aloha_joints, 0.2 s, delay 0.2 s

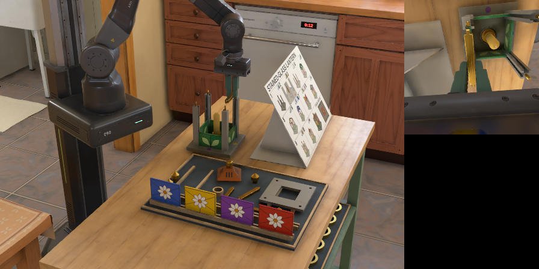R joints -46 34 97 0 50 111, 412 273 198, 0 0 -100, -91 -42 0, 11. Torso joints 487. Base. Camera 1669 -991 958, -66 59 -46, 67 74 -1
[-0.807, 0.590, 1.685, -0.001, 0.867, 1.945, 0.10, 0.487, 0.000, 0.000, 0.000]

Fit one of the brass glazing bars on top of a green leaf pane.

[-0.805, 0.648, 1.705, -0.002, 0.789, 1.943, 0.00, 0.487, 0.000, 0.000, 0.000]
